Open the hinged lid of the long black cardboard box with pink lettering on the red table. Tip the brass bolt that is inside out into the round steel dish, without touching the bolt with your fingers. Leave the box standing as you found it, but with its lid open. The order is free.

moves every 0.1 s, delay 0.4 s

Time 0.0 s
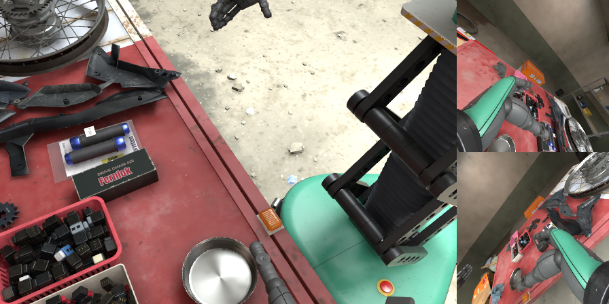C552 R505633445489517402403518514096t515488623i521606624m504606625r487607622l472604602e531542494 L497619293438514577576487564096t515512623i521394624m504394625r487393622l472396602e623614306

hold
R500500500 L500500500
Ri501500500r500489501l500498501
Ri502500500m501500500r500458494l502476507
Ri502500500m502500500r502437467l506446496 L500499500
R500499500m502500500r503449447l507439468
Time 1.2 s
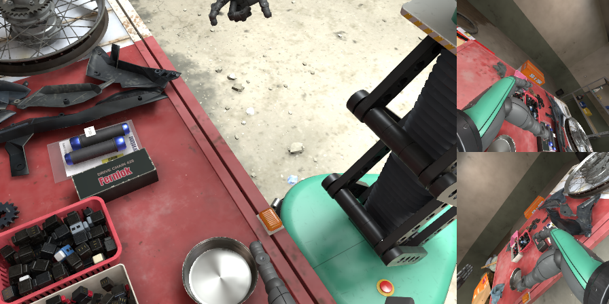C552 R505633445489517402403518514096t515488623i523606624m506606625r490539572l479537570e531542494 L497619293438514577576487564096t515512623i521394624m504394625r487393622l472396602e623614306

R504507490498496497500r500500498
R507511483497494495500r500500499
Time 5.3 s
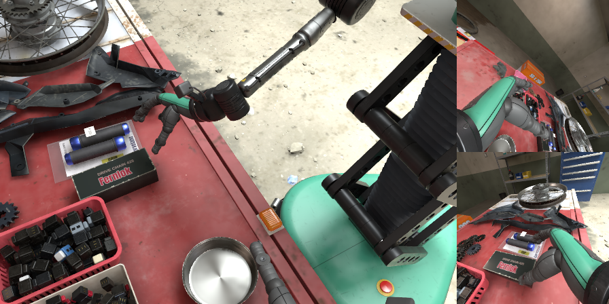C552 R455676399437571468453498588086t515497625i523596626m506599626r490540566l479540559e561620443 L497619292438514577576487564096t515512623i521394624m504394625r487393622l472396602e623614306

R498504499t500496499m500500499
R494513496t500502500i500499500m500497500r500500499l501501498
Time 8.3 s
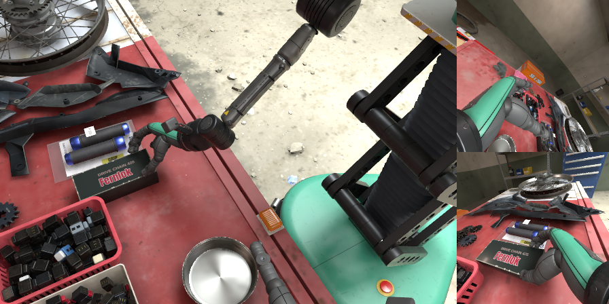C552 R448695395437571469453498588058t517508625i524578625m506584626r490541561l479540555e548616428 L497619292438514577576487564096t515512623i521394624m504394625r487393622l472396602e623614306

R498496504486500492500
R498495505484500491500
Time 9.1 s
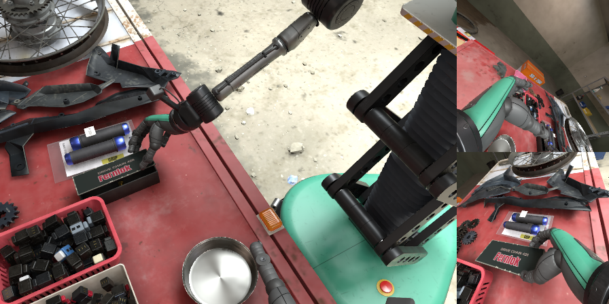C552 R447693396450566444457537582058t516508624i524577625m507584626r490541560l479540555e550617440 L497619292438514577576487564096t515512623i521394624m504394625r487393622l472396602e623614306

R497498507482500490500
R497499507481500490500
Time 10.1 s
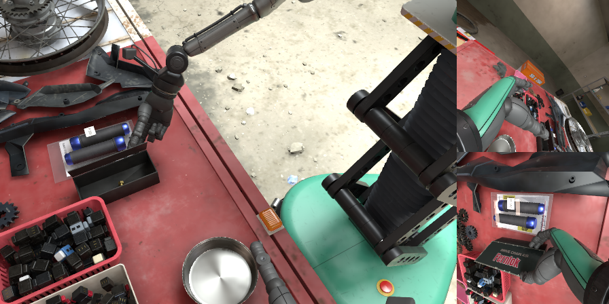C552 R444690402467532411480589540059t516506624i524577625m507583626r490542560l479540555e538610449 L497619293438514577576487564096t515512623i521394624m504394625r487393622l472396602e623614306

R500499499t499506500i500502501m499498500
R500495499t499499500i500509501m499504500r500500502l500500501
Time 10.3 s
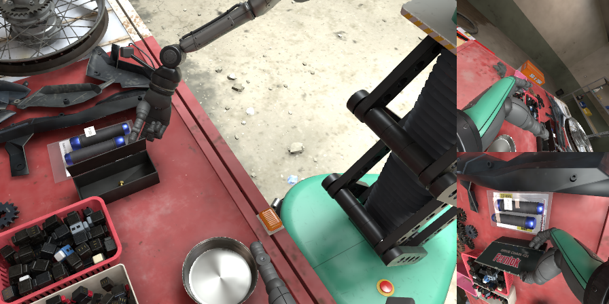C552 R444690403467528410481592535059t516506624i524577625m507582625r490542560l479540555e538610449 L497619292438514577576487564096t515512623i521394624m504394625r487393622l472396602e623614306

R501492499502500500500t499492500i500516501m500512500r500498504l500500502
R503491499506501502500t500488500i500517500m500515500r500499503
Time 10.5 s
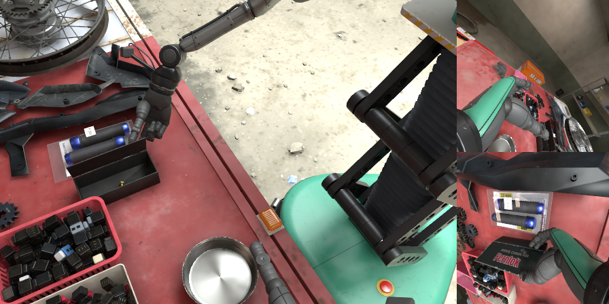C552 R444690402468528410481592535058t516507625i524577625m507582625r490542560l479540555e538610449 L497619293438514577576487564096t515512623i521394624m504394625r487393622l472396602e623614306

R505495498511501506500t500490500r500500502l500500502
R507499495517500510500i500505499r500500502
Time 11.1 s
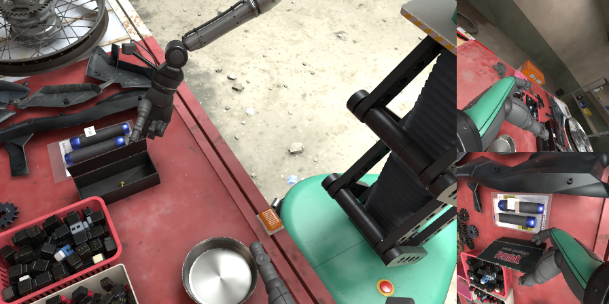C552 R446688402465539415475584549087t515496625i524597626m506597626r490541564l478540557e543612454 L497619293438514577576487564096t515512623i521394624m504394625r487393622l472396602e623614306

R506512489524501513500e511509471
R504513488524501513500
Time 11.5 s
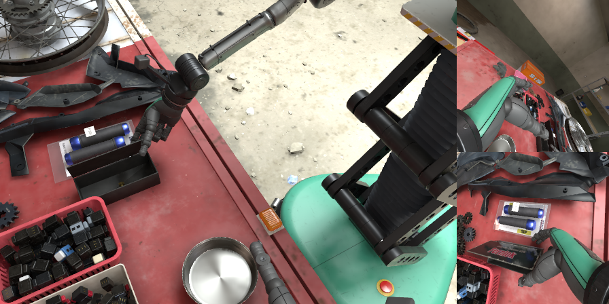C552 R449692399457558431463558573088t515495625i524598625m506598626r490540566l478540559e549616448 L497619292438514577576487564096t515512623i521394624m504394625r487393622l472396602e623614306

R500516489523501511500i500499500
R498514492520501510500t500505501i500496501m500498500r500500499l500500499
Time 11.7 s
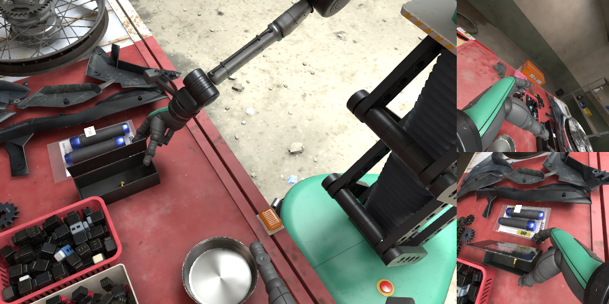C552 R449695397451565442459541581088t515495625i524598625m506598626r490540566l479539559e550617442 L497619293438514577576487564096t515512623i521394624m504394625r487393622l472396602e623614306

R498509496515500508500t500504500i500495500m500496500r501500500l500499500
Rt500508500i500491500m500491500r500500501l500500501
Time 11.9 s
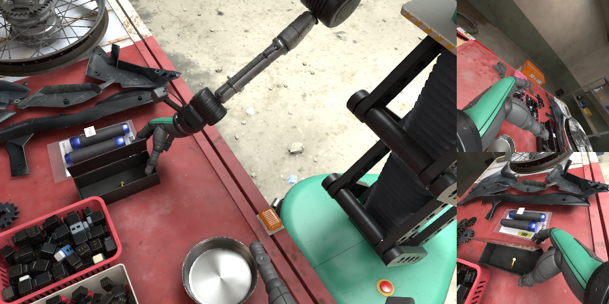C552 R450698395445569453456523587088t515495625i524598625m506598626r490540566l479539559e550617434 L497619293438514577576487564096t515512623i521394624m504394625r487393622l472396602e623614306

Rt500508499i500490500m500489500r500500501l500500501
Rt500509500i500489500m500488500
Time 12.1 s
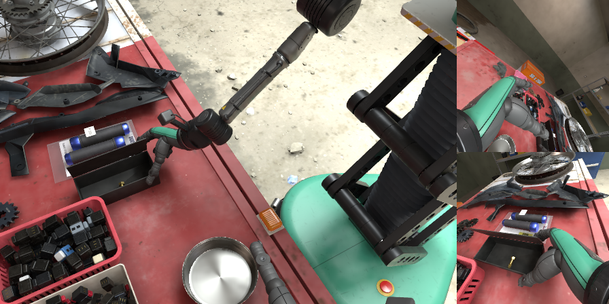C552 R449701394440571463455508589086t515496625i524597625m506598626r490540566l479539559e545615425 L497619292438514577576487564096t515512623i521394624m504394625r487393622l472396602e623614306

Rt500499500i500499500m500501500
R500500500t500505501i499500500m500501500r500500499l501500499
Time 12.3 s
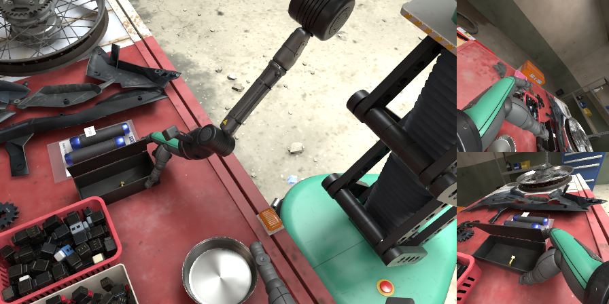C552 R449702393437571468454500589080t515499625i524593626m506595626r490540566l479539559e543613422 L497619292438514577576487564096t515512623i521394624m504394625r487393622l472396602e623614306

Rt501511501i499498500m500499499r500500497l501500497
Rt501512500i499496500m500495499
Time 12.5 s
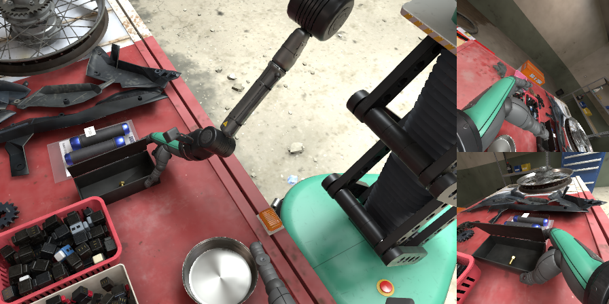C552 R449702393437571468455500589071t515502624i524587626m506588626r490540567l478539560e542613421 L497619293438514577576487564096t515512623i521394624m504394625r487393622l472396602e623614306

Rt501510500i500495500r500500497l501500497
Rt500510500i500493500m500494500r500500497l501500497
Rr500500497
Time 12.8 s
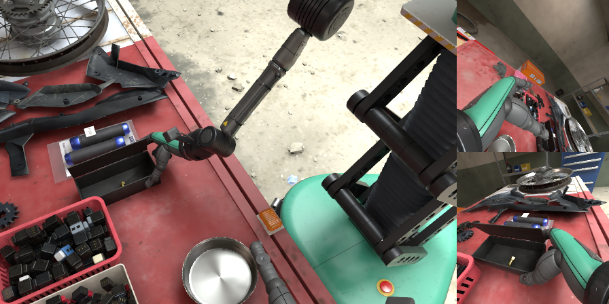C552 R449702393437571468455500589072t515502625i524588625m506589626r490540566l479539559e542613421 L497619292438514577576487564096t515512623i521394624m504394625r487393622l472396602e623614306

Rr500500497l500500498
Rr500500497l500500498
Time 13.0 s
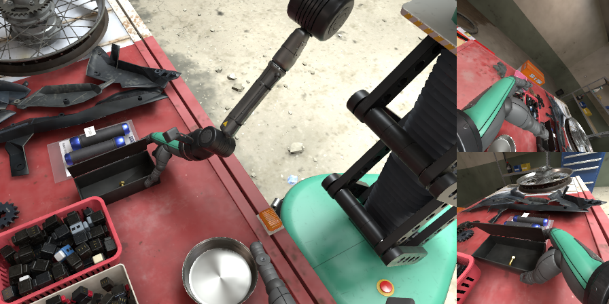C552 R449702393437571468455500589070t515504625i524588625m506589625r490540563l479539557e542613421 L497619292438514577576487564096t515512623i521394624m504394625r487393622l472396602e623614306

R502497502
R506490507498500501500t501511500r500501497l500501498
R511480512495500502500
R515470514491499501500
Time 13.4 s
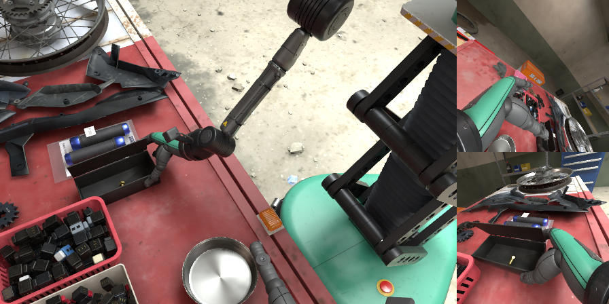C552 R449702393437571468455500589069t515504625i524588625m506588625r490540560l479539554e542613421 L497619292438514577576487564096t515512623i521394624m504394625r487393622l472396602e623614306

R517463512489499499500e538511547
R519458507487498496500r499501499l500501499e534505545
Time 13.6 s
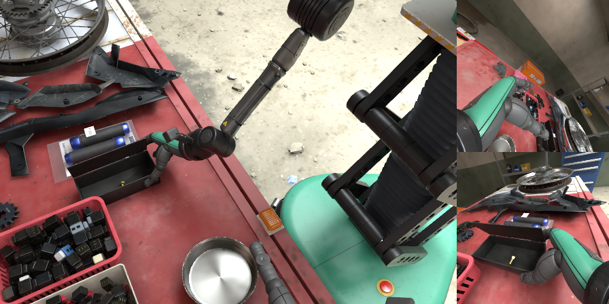C552 R449701394437571468455500589069t515504625i524588625m506588626r491540559l479539553e545615424 L497619292438514577576487564096t515512623i521394624m504394625r487393622l472396602e623614306

R520456501485496493500e528500541
R521463492484494490500e520497533
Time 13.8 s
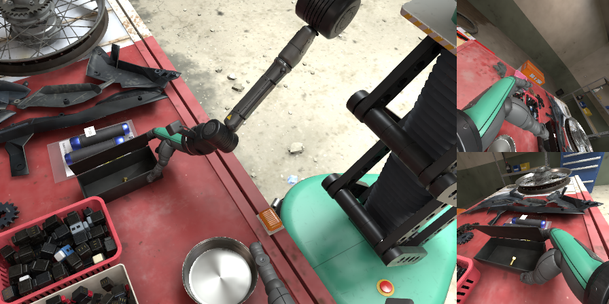C552 R452697396436569465455504589069t515504625i524588625m506588625r491541557l479540552e554618434 L497619292438514577576487564096t515512623i521394624m504394625r487393622l472396602e623614306

R521472484485493488500r500502499l500501500e510496523
R521482477486493487500e502497515
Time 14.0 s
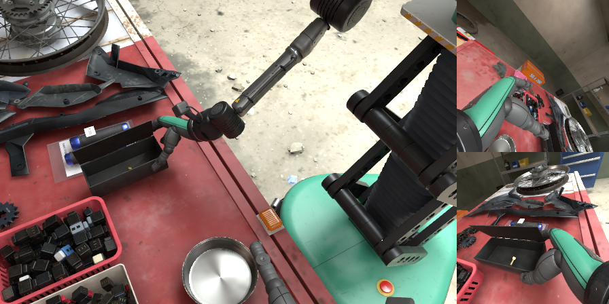C552 R455689399438567459454511588069t515504625i524588625m506588625r491541557l479540552e561620443 L497619293438514577576487564096t515512623i521394624m504394625r487393622l472396602e623614306

R519487473488492486500
R519491471488491485500
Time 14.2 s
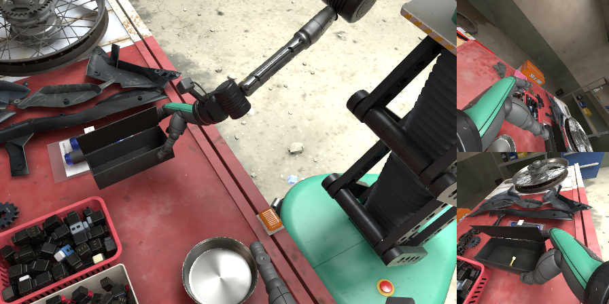C552 R460680398443566451453523585069t515504625i524588625m506588625r490541556l478541551e565619450 L497619292438514577576487564096t515512623i521394624m504394625r487393622l472396602e623614306

R518491471488491485500
R518492472489492485500
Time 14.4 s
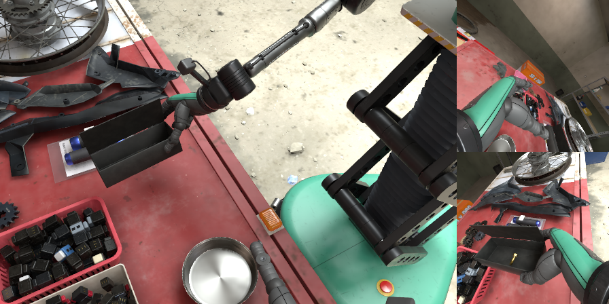C552 R465676394452565442452536580069t515504625i524588625m506588625r490542556l478542551e566618454 L497619293438514577576487564096t515512623i521394624m504394625r487393622l472396602e623614306

R518493471489492486500
R520493470489492485500e490499498
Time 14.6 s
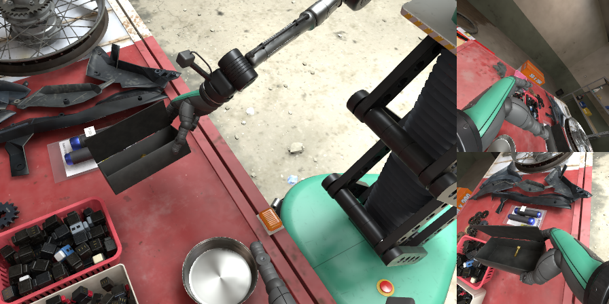C552 R469674389462564434452547574069t515504625i524588625m506588625r490543556l478542551e565618455 L497619293438514577576487564096t515512623i521394624m504394625r487393622l472396602e623614306

R523493470490492484500
R527492469492494482500
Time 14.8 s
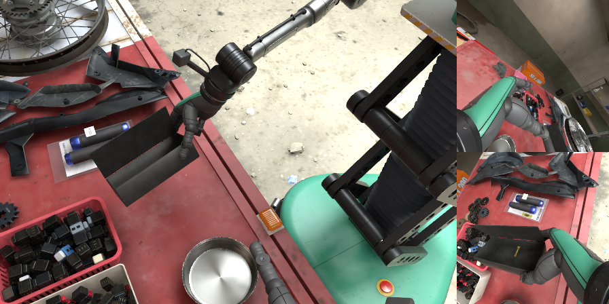C552 R473672383473562427453558567069t515504625i524588625m506588625r490543556l478542551e564618455 L497619293438514577576487564096t515512623i521394624m504394625r487393622l472396602e623614306

R532492468495495481500
R537491467498497481500
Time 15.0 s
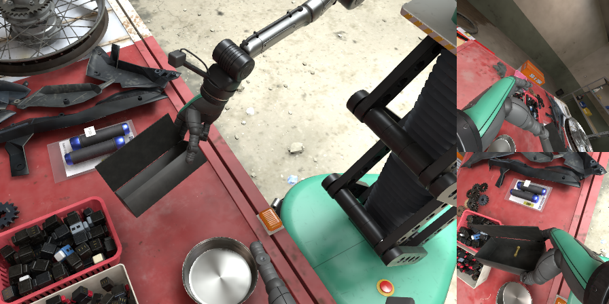C552 R477671378480560422455565562069t515504625i524588625m506588625r490543556l478542551e563618454 L497619293438514577576487564096t515512623i521394624m504394625r487393622l472396602e623614306

R541491468502498481500
R543491468503499480500e496502477
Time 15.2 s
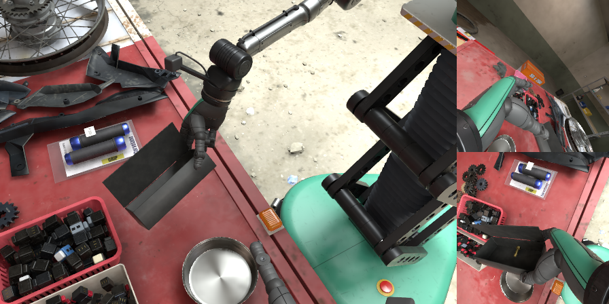C552 R483669370494555417462576553069t516504625i524588625m506588625r490543556l478542551e561618452 L497619293438514577576487564096t515512623i521394624m504394625r487393622l472396602e623614306

R542491469504500480500e488500482
R542492469504500480500e483498485
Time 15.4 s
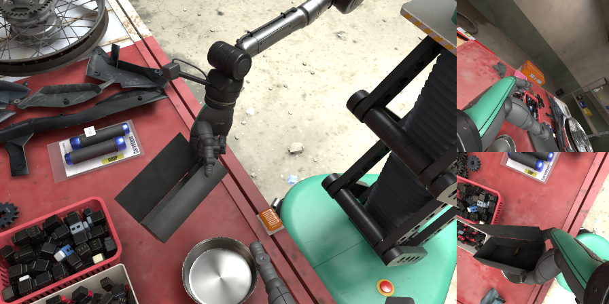C552 R490667364503553415471582550069t516504625i524588625m506588625r490543556l478542551e560619448 L497619293438514577576487564096t515512623i521394624m504394625r487393622l472396602e623614306

R541493470504499481500e480496487
R535493475503499484500e481495489
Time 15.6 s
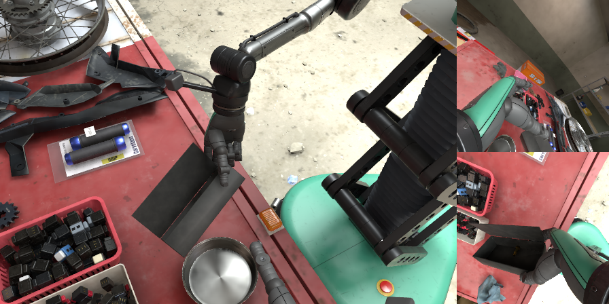C552 R499666357511553416482584551069t516504625i524588625m506588626r490543556l478542551e560620443 L497619292438514577576487564096t515512623i521394624m504394625r487393622l472396602e623614306

R527495481503500487500e484495491
R516498489502500492500e489497496
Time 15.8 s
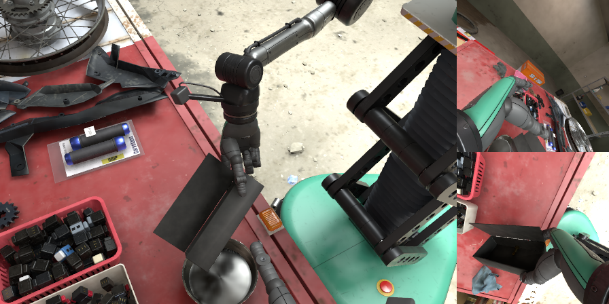C552 R506664352517553417491585552069t516504625i524588625m506588626r490543556l478542551e559619442 L497619292438514577576487564096t515512623i521394624m504394625r487393622l472396602e623614306

Re492497500
R501500500500500499500t499511500
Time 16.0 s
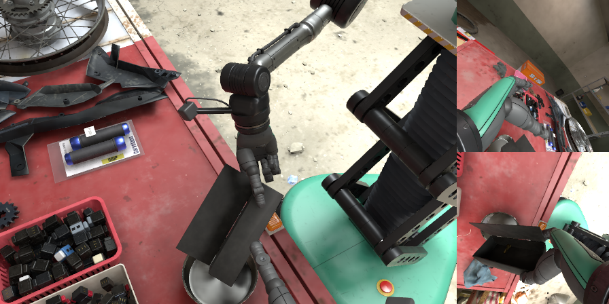C552 R515663346524553419502584555069t516504625i524588625m506588626r490543556l478542551e555619439 L497619293438514577576487564096t515512623i521394624m504394625r487393622l472396602e623614306

hold
hold
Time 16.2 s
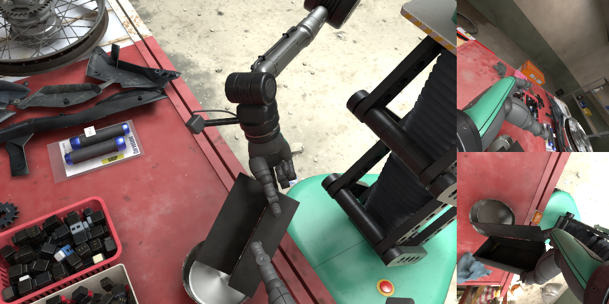C552 R521662342529552420510582557069t516504625i524588625m506588626r490543556l478542551e552618437 L497619292438514577576487564096t515512623i521394624m504394625r487393622l472396602e623614306

hold
R498501501498503497500
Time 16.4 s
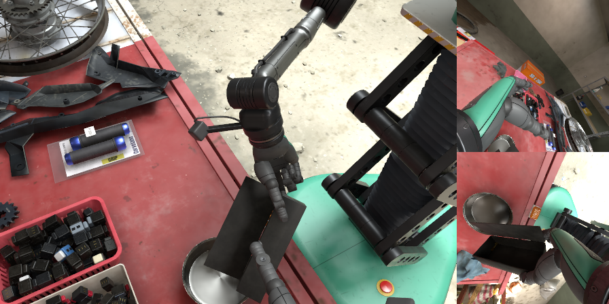C552 R523661341530552420512581557069t516504625i524588625m506588626r490543556l478542551e550617437 L497619292438514577576487564096t515512623i521394624m504394625r487393622l472396602e623614306

R496503503496507493500
R495505504494510490500
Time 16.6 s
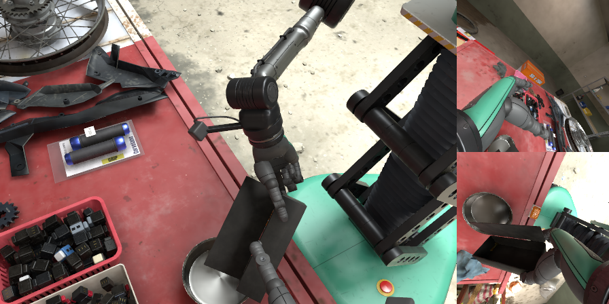C552 R523661341531552420513581557069t515504625i524588625m506588626r490543556l478542551e550617437 L497619293438514577576487564096t515512623i521394624m504394625r487393622l472396602e623614306

R494505505493510489500
R495505505492510488500
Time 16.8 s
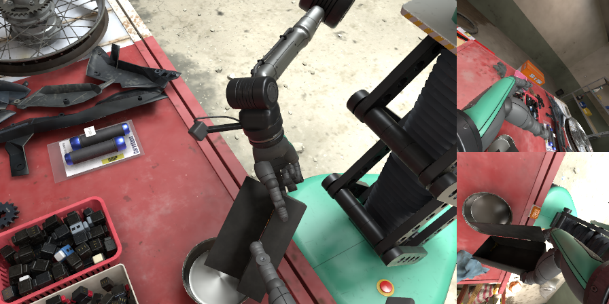C552 R523661341531552420513581557069t515504625i524588625m506588626r490543556l478542551e550617437 L497619292438514577576487564096t515512623i521394624m504394625r487393622l472396602e623614306

R495506506491510489500
R497507506490510490500
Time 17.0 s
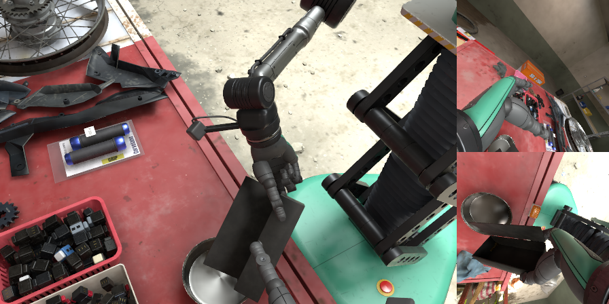C552 R522662341529547417521582554069t515504625i524588625m506588626r490543556l478542551e552618437 L497619292438514577576487564096t515512623i521394624m504394625r487393622l472396602e623614306

R498507506490509490500
R499507506490509490500e506501510
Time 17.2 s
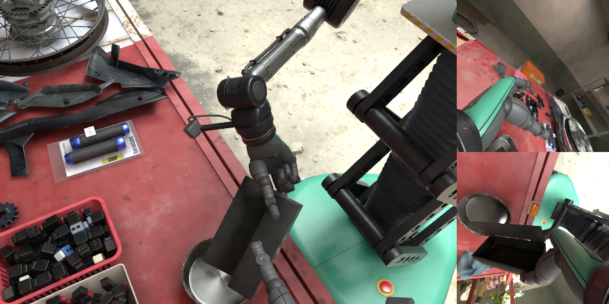C552 R520663342526541413532582548069t515504625i524588625m506588626r490543556l478542551e553618438 L497619293438514577576487564096t515512623i521394624m504394625r487393622l472396602e623614306

R498507507489509490500e502500513
R497506508489509490500
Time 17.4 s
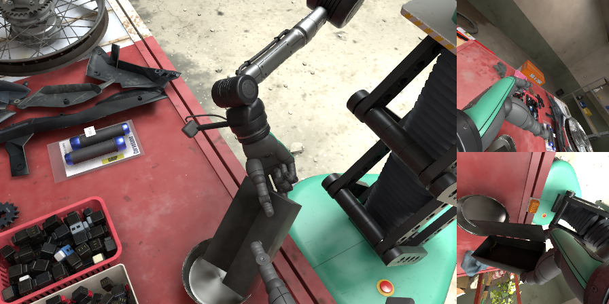C552 R519664343523533408541582540069t515504625i524588625m506588626r490543556l478542551e556619439 L497619292438514577576487564096t515512623i521394624m504394625r487393622l472396602e623614306

R498505507489508490500
R499505506489508489500
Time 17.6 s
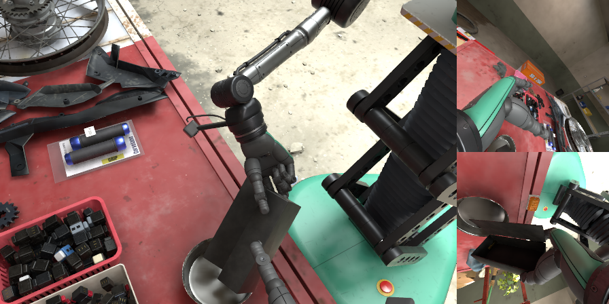C552 R519665344519525405550581531069t515504625i524588625m506588626r490543556l478542551e558619441 L497619293438514577576487564096t515512623i521394624m504394625r487393622l472396602e623614306

R499504505489508490500e505501502
R499504505491507491500e501499506
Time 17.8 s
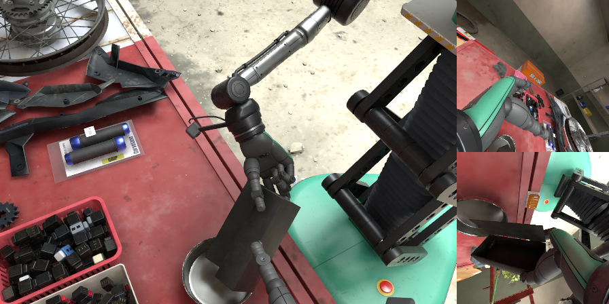C552 R519666345515519403555580524069t515504625i524588625m506588626r490543556l478542551e558619443 L497619292438514577576487564096t515512623i521394624m504394625r487393622l472396602e623614306

R499503505493505493500e500499504
Re501500501
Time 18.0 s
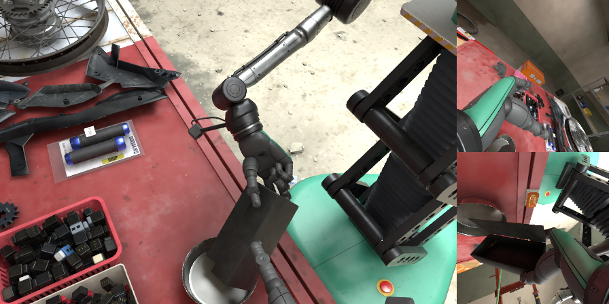C552 R518667346510510401562577515069t515504625i524588625m506588626r490543556l478542551e560619443 L497619293438514577576487564096t515512623i521394624m504394625r487393622l472396602e623614306

R500500501498501499500
R500500500
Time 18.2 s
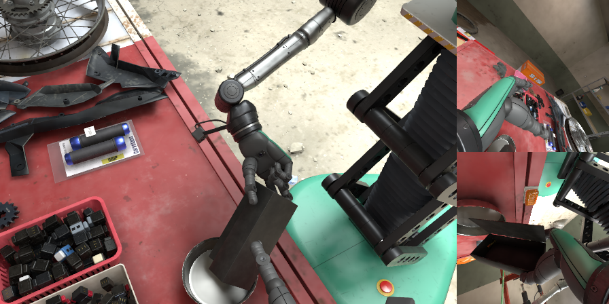C552 R517668347504500400570572503069t515504625i524588625m506588626r490543556l478542551e561620444 L497619292438514577576487564096t515512623i521394624m504394625r487393622l472396602e623614306

hold
hold
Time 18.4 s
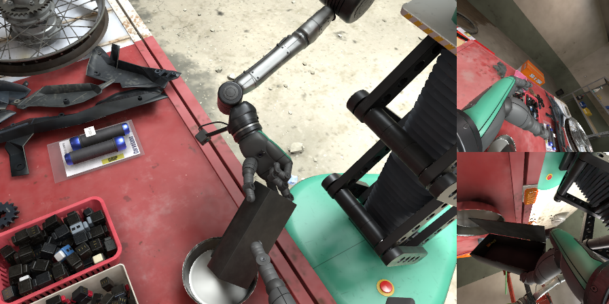C552 R517668348501497400572569499069t515504625i524588625m506588626r490543556l478542551e561619445 L497619292438514577576487564096t515512623i521394624m504394625r487393622l472396602e623614306

hold
hold
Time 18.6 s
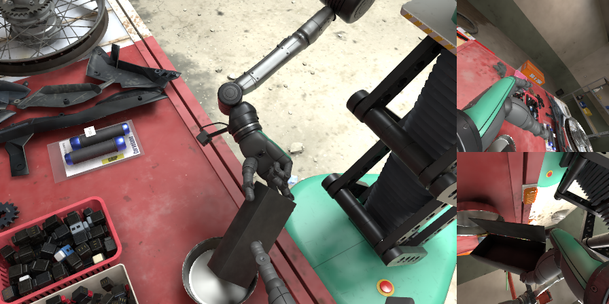C552 R517668348500495400573568497069t515504625i524588625m506588626r490543556l478542551e561620444 L497619293438514577576487564096t515512623i521394624m504394625r487393622l472396602e623614306

R501496498504497503500
R502492495508494508500
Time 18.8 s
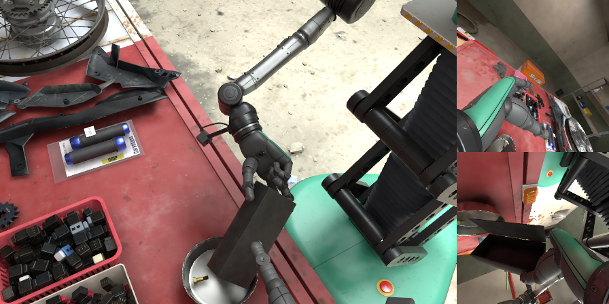C552 R517668348500495400573568497069t515504625i524588625m506588626r490543556l478542551e561620444 L497619292438514577576487564096t515512623i521394624m504394625r487393622l472396602e623614306

R502487492513490513500
R503486491517487517500
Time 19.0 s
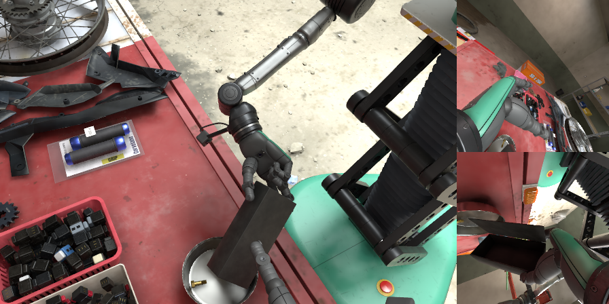C552 R517668348500495400573568497069t515504625i524588625m506588626r490543556l478542551e561620444 L497619293438514577576487564096t515512623i521394624m504394625r487393622l472396602e623614306

R504485490518485519500
R504487490518485519500
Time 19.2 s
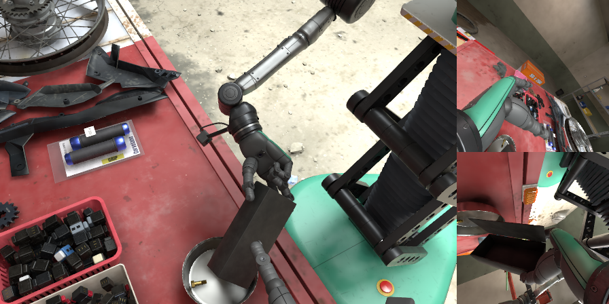C552 R517668348503498400571570501069t515504625i524588625m506588626r490543556l478542551e560619445 L497619292438514577576487564096t515512623i521394624m504394625r487393622l472396602e623614306

R505490491517484519500
R504493493516484520500
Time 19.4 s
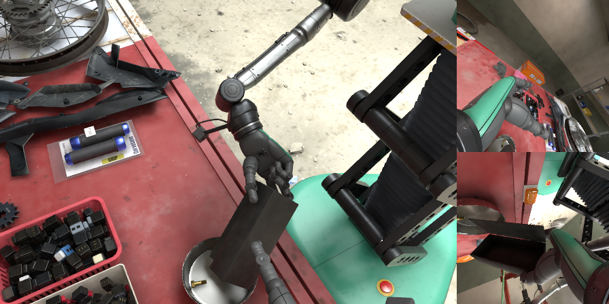C552 R518666347508506400566575509069t515504625i524588625m506588626r490543556l478542551e559619446 L497619292438514577576487564096t515512623i521394624m504394625r487393622l472396602e623614306

R498496500514486522500
R487499508511488524500
